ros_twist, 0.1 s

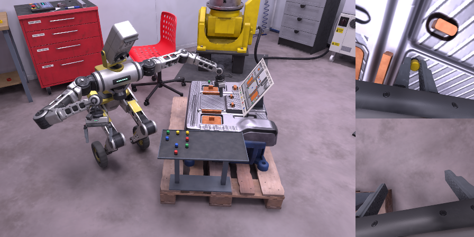R 388 -283 613, 39 -23 -89, -50 -87 0, 110. L 231 743 476, 7 12 -99, 86 -52 0, 17. Base. Camera 1522 -571 1505, -67 47 -57, 58 82 -1

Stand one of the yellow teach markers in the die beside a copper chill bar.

right_twist: {linear: {x: 0.000, y: 0.000, z: 0.000}, angular: {x: 0.00, y: 0.00, z: 0.00}}
right_gripper: {position: 0.110}
left_twist: {linear: {x: -0.001, y: 0.000, z: -0.009}, angular: {x: 0.00, y: 0.00, z: 0.00}}
left_gripper: {position: 0.034}
cmd_vel: {linear: {x: 0.000, y: 0.000}, angular: {z: 0.00}}
